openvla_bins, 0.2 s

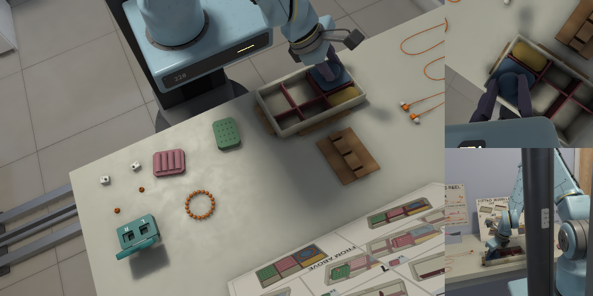R 222 -155 701, 61 54 58, -37 84 -40, 34. Base. Camera 1419, -13 -44 -89

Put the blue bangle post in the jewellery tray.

128 130 130 133 130 126 105 128 128 128
